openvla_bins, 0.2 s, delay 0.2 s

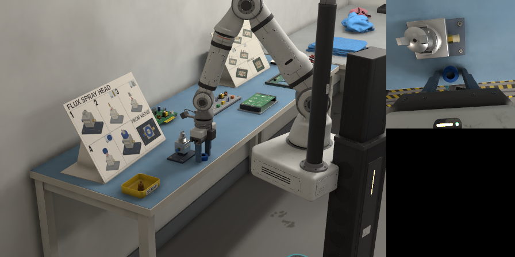R 37 102 2111, 0 92 38, 53 -33 78, 56. Camera 918, 0 -92 -38

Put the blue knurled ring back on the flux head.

128 128 128 128 128 128 36
